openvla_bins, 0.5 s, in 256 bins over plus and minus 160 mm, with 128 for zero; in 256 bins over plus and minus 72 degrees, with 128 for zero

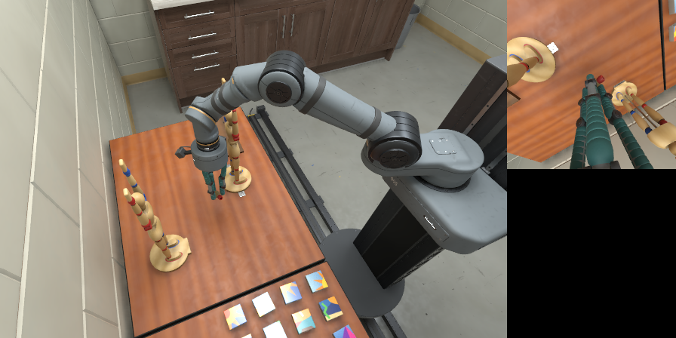R -121 74 935, 2 72 70, 57 57 -60, 23. Base. Camera 920, 0 -61 -79

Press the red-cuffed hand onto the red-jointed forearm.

169 133 28 93 92 116 0 128 128 128
